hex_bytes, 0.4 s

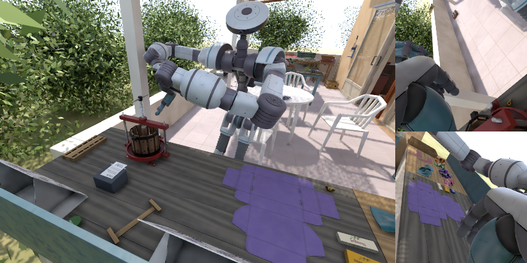R -170 342 1161, 19 95 -23, 62 -30 -73, 48, tips 21 24 153, 30 92 154, 6 93 155. L -172 375 911, -44 89 11, -25 0 -97, 76, tips 21 7 154, 23 -123 155, 7 -57 111. Base. Camera 743, 2 49 87, 100 -4 0

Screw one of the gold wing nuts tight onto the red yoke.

8008008008008008009768008008008008008008008008008008008008008008004A280080F7F88017E67F78007FD7C5800800800
